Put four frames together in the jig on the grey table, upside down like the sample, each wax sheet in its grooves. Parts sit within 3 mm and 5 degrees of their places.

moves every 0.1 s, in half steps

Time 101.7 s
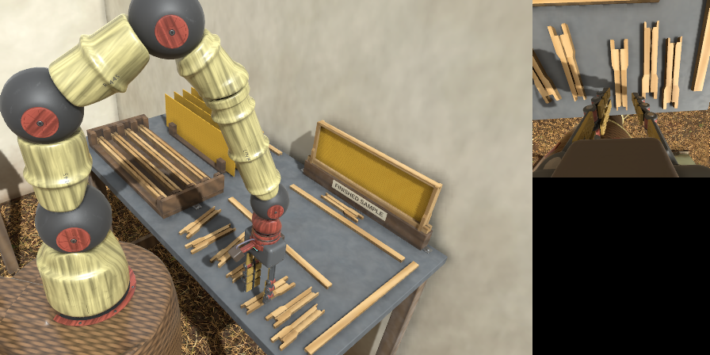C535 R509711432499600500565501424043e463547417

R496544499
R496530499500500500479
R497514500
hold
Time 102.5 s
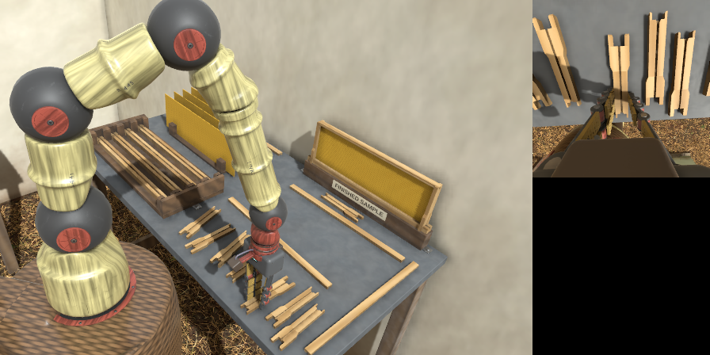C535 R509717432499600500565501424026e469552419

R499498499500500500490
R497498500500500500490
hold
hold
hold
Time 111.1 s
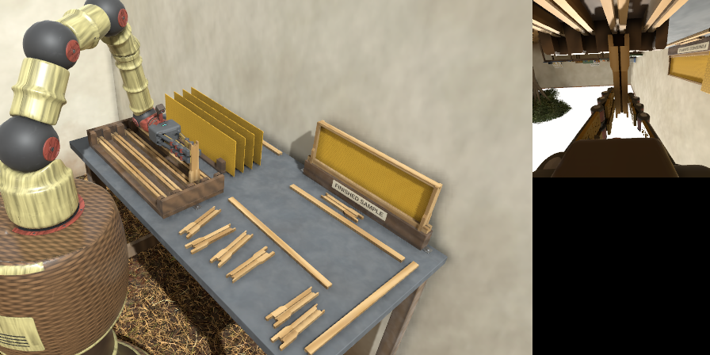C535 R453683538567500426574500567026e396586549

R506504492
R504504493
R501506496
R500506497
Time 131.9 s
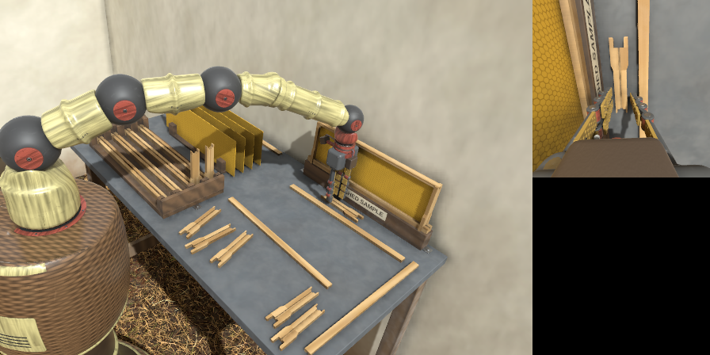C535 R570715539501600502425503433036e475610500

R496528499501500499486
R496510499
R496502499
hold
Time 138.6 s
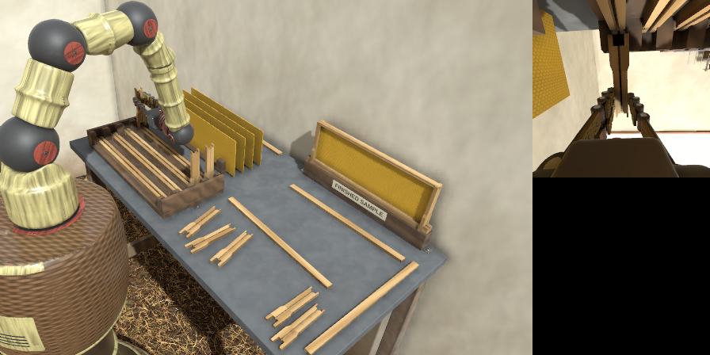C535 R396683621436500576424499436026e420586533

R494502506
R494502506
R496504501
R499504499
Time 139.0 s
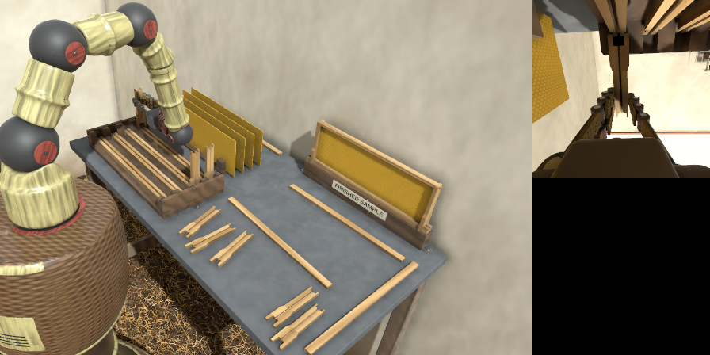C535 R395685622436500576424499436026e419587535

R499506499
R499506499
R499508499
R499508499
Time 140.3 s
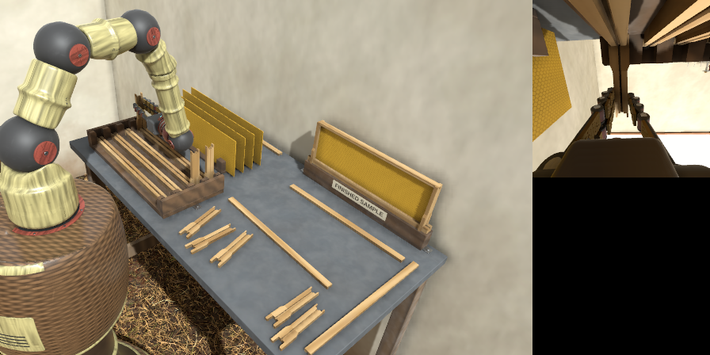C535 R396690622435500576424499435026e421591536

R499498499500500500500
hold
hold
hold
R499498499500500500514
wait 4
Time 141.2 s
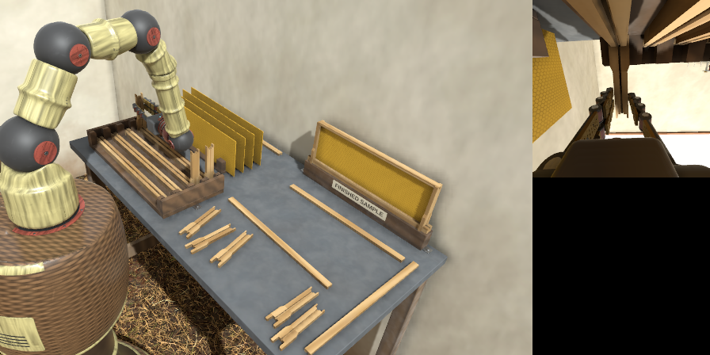C535 R396690622435500576424499435034e421591536

hold
hold
hold
hold
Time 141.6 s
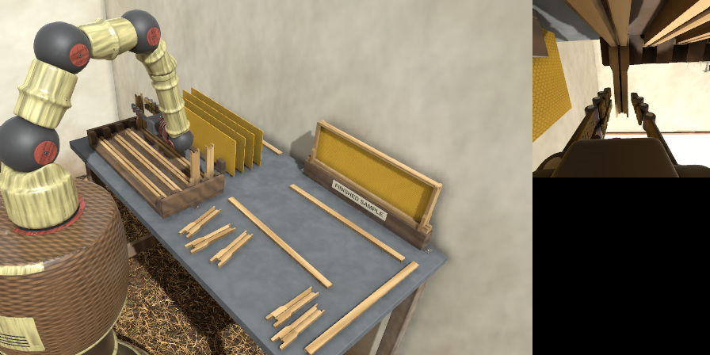C535 R396690622435500576424499435040e421591536

hold
hold
R513482479
R527464462
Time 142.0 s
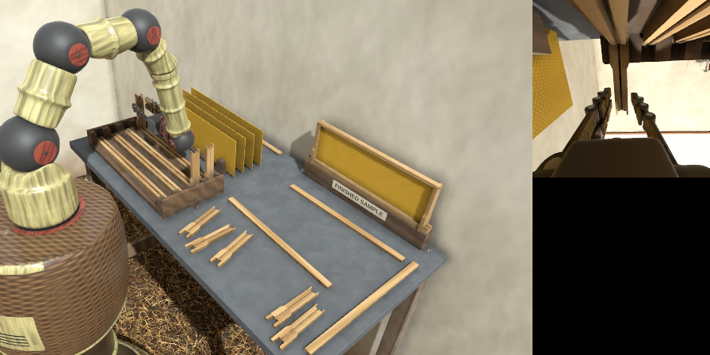C535 R398688619436500577423499436040e421590535

R539436451
R542418445497500497503
R546418436483504486500
R549430424469510474500
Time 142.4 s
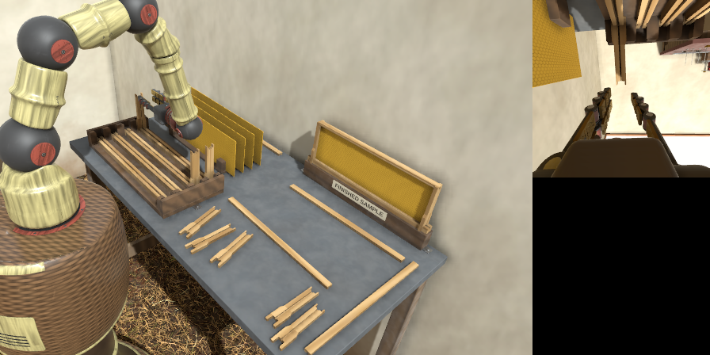C535 R408673607438511578421499438042e423573521

R555448410457514467500
R561470399448516464500
R568486395444516462500
R571494392441516462500
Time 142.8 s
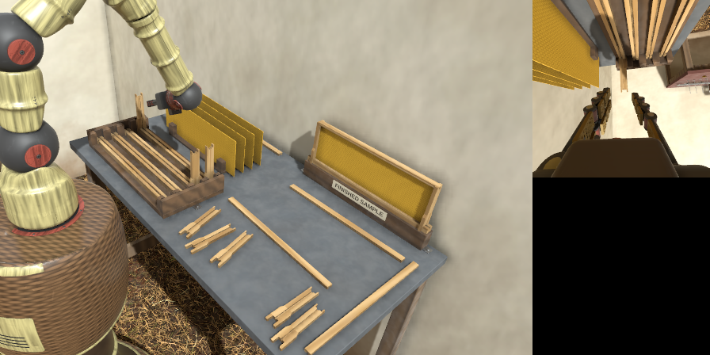C535 R421667585456553572414499448043e411546496

R574496389440520467500
R575496388440524469500
R575494385441530474500
R577494384444534477500
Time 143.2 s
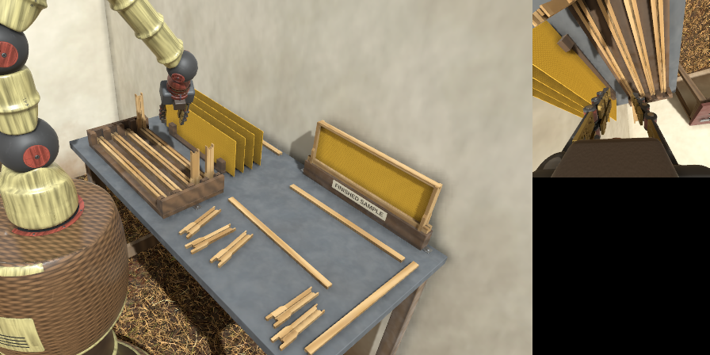C535 R437667561481585548406498467043e397532481

R579492384448542484500
R578492385453548489500
R575496385460556494500
R574500386465562498500
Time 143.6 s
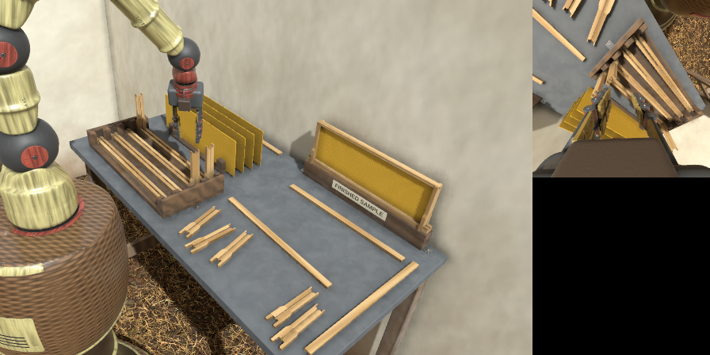C535 R453666537499597523400498504043e392527474

R571514389469564502500
R569534393472562502500
R559566409476554504500
R548592426480544505500
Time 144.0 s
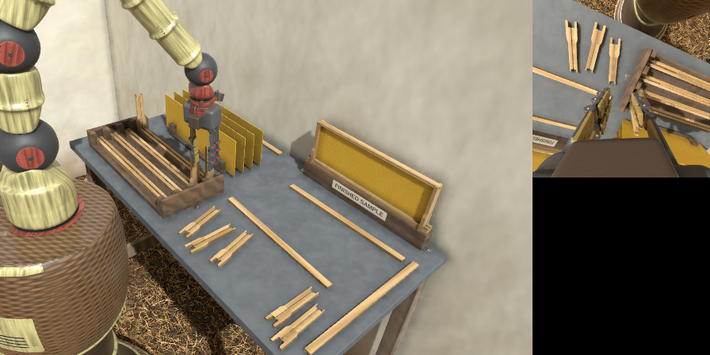C535 R466677516501600505411498545043e401529476

R529608449486530505500
R516610471493516501500
R503590486496508499500
R497562494
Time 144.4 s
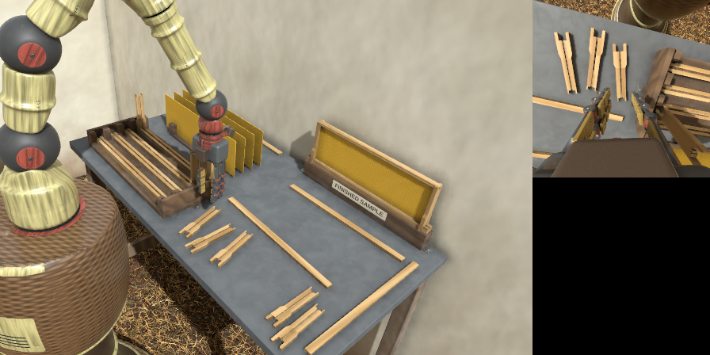C535 R470698510498600500416499555043e420539484

R496532499
R497510497
hold
hold
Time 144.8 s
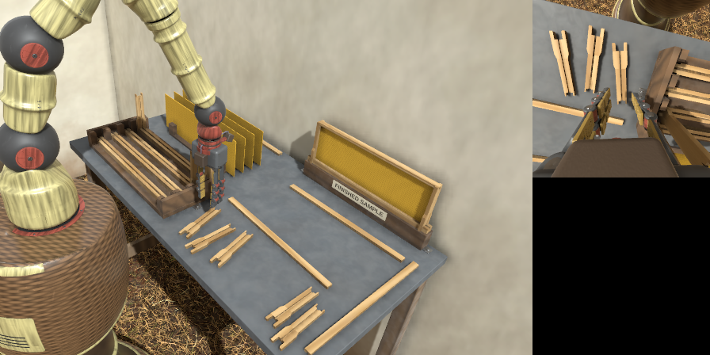C535 R470701510499600500416500555043e423541485

R499522499
R499546499
R499560499
R499558499
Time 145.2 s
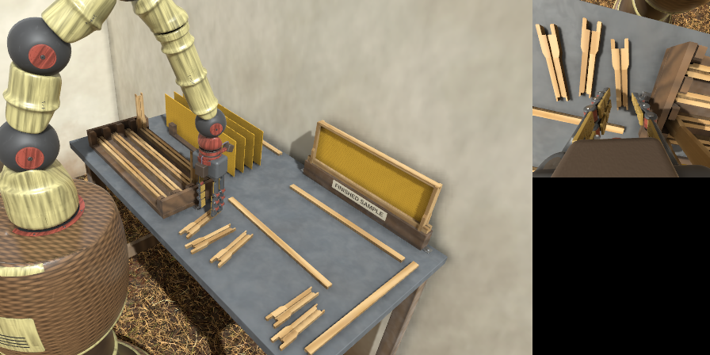C535 R470711510499600499416499555043e429546489

R497546497
R497530497500500497479
R496514499
R496504499501500499500
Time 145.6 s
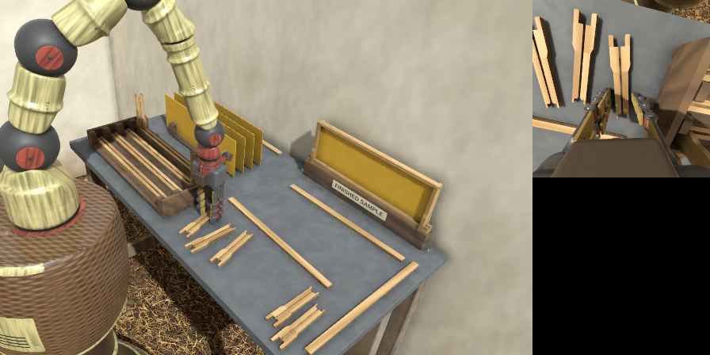C535 R470717510500600499416500555043e433551491

hold
hold
hold
R499500499500500500480
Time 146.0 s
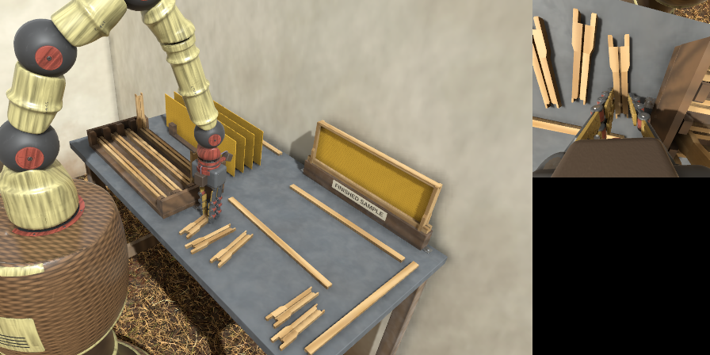C535 R470717510499600500416500555026e434551491

hold
hold
hold
hold
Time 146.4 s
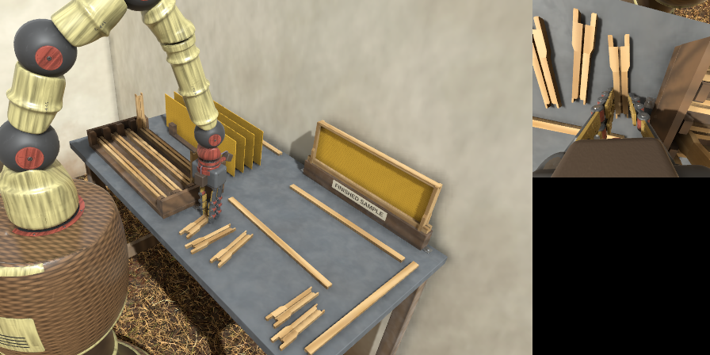C535 R470717510499600500416500555026e434551491

hold
R499474499
R499446499
R496410501501498499500
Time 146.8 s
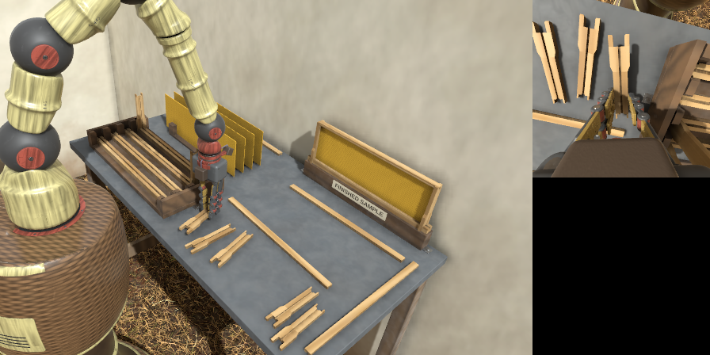C535 R470710510500600500416500555026e430548489

R490390504501496499500
R486376511501492499500
R483372520503488500500
R474374534507480499500
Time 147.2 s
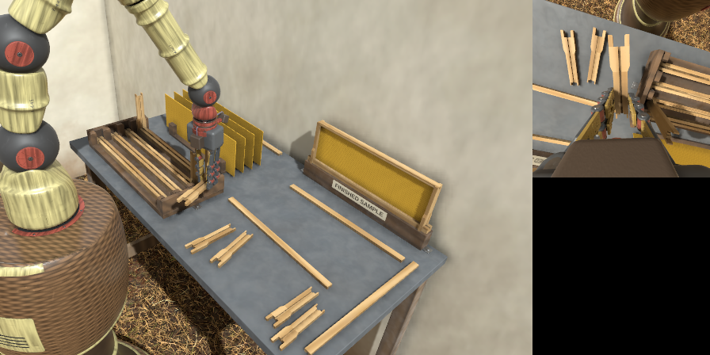C535 R467684514502600502413500549026e411534481

R461384546509472497500
R447402563513462496500
R434422578518452496500
R424452591523444497500
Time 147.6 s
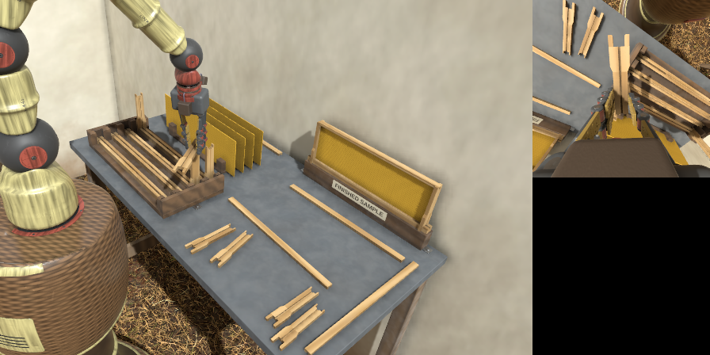C535 R455665528504599514402501521026e392527473

R419478598525440500500
R417498601528442503500e497500511
R415508602532444505500e510506521
R414512601539450509500e518510527
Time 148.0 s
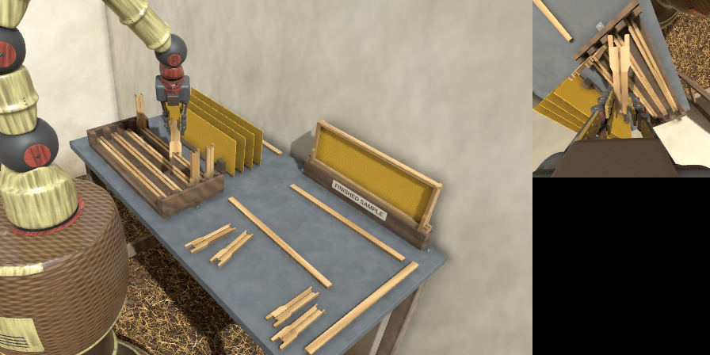C535 R438666550493594533402500479026e389527474

R414512601544458513500e528520534
R417508601548464518500
R415508599551468521500
R417508601555472525500
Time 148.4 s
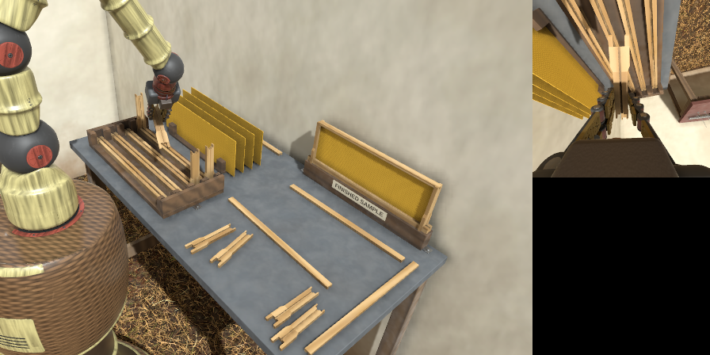C535 R419669572470577557411499455026e395532483

R415508602556476529500
R417508601555480533500
R415508599555482536500
R417510598556482538500
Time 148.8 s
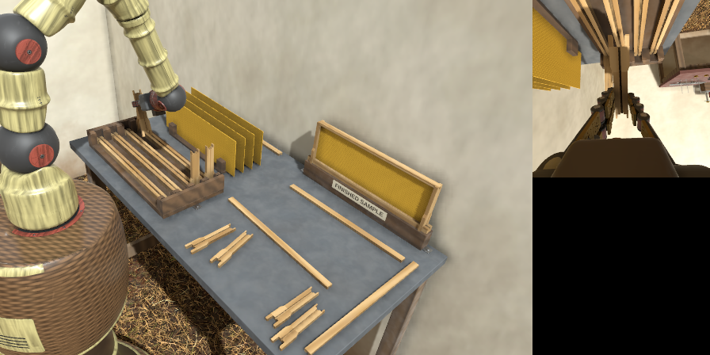C535 R401671594445540573419498441026e408547502

R418514594553484538500
R427528582546486536500
R438540568536488532500
R463546536522494520500
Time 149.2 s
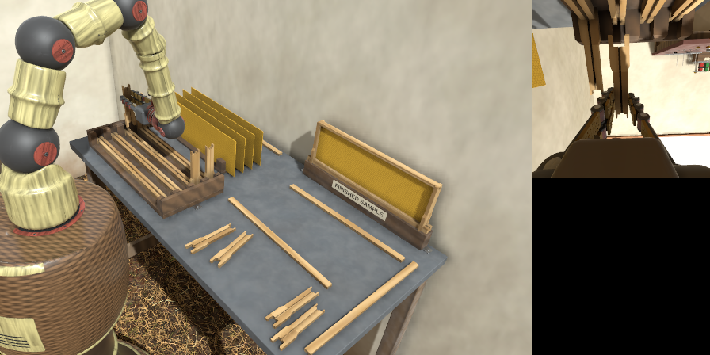C535 R387678611432503573426499432026e416574527

R484542510510500507500
R496524496
R499506496
R499498499500500500500
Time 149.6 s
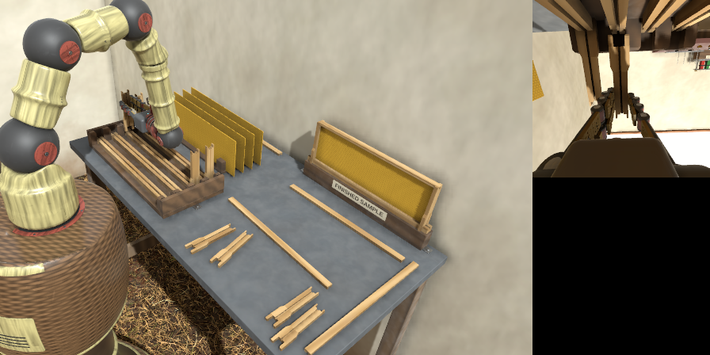C535 R387683611433501574426499433026e417582532

hold
hold
hold
hold
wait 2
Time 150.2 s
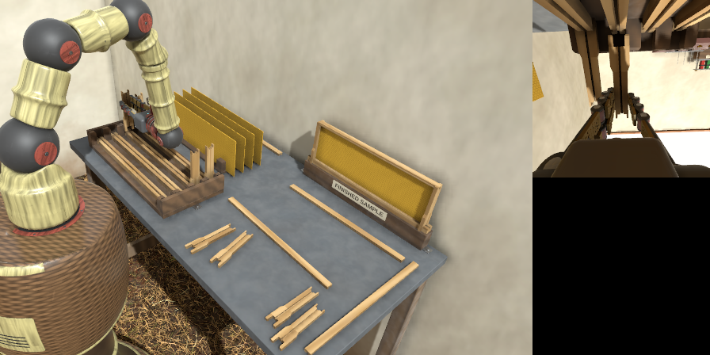C535 R387683612433501574426499433026e417582532

Re497512494
R497500500
R494502503
R496504504
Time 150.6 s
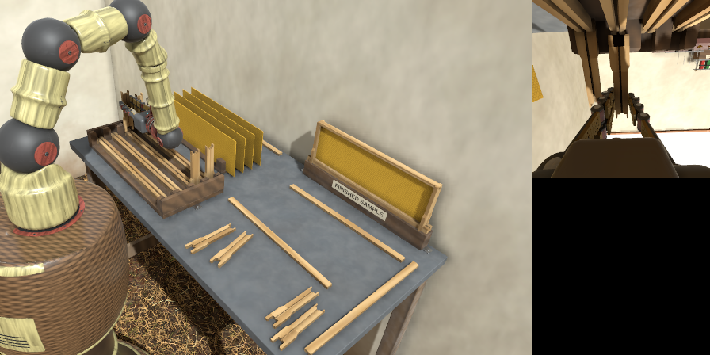C535 R386684612433501574426499433026e416583532

R497504503
R497504500
R499506499
R500506497
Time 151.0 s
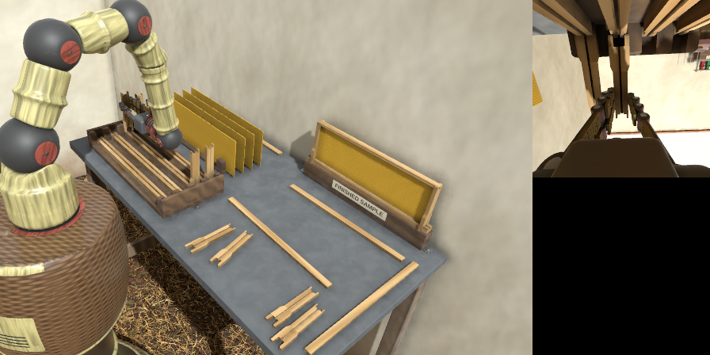C535 R386685613433501574426499433026e416585533

R500508497
R500512497
R499498499
hold
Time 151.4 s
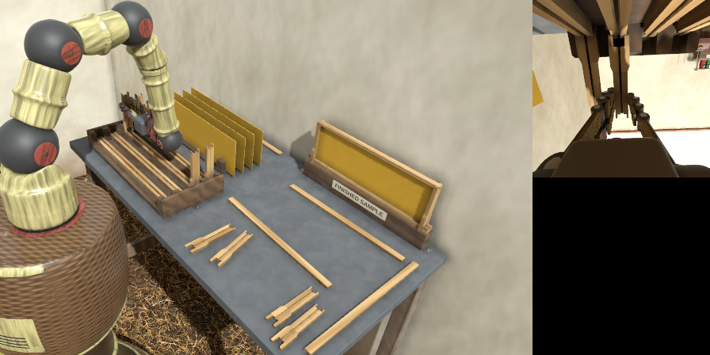C535 R386685613433499574426499433026e417586534

hold
hold
hold
hold
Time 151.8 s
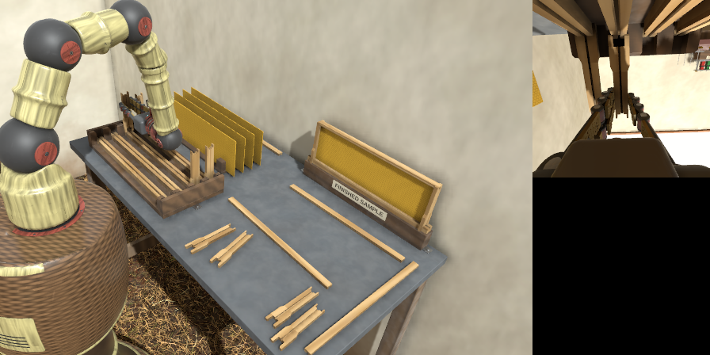C535 R386685613433500574426499433026e416585534

R500490497
R501484496
R502482493
R504486490
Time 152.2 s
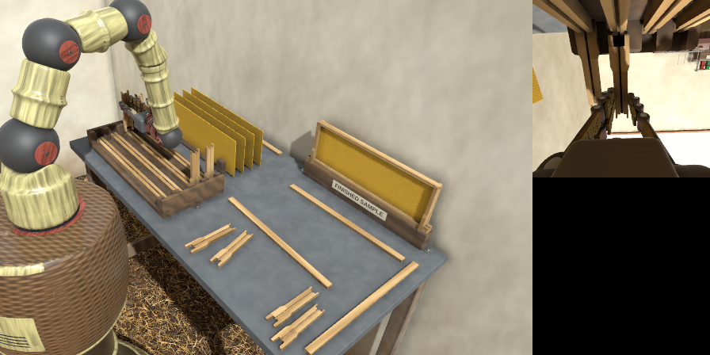C535 R386684612433501574426499433026e416583532

hold
hold
hold
hold
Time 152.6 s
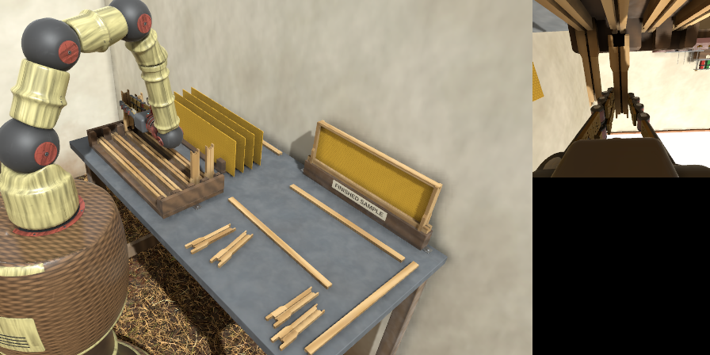C535 R387683612433501574426499433026e416582532

hold
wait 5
R497498500
R494500503
R493502504
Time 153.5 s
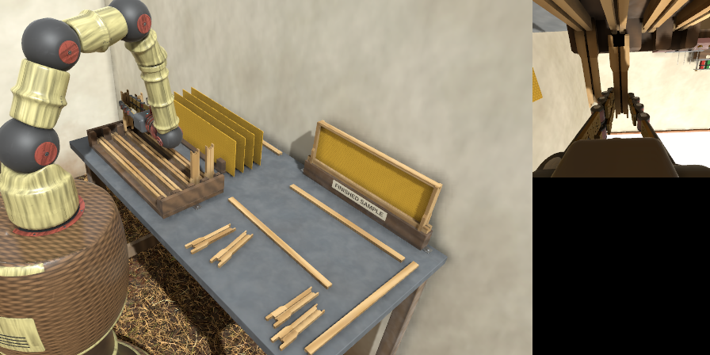C535 R386683612433501574426499433026e416583532

R496504504
R499506501
R499506499
R497506497
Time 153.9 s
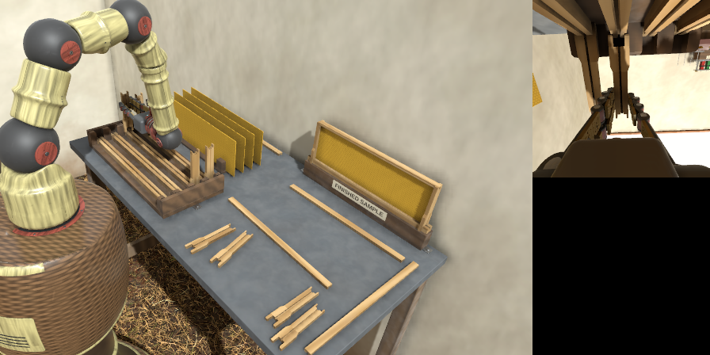C535 R385685613433501574426499433026e416584533

R499508499
R500508497
R500508497
R500506497
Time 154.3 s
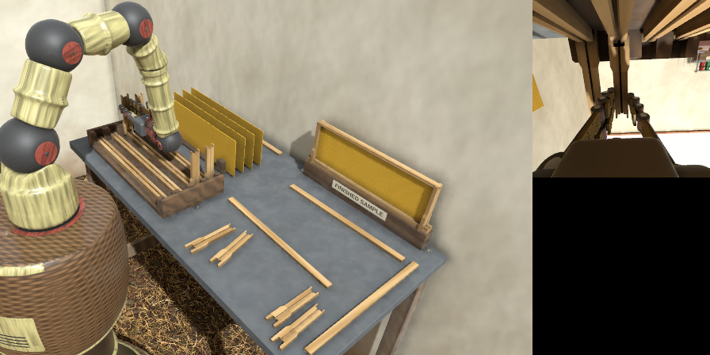C535 R385688613433501574426499433026e417586534

R500506497
R500506497
R500508497
hold
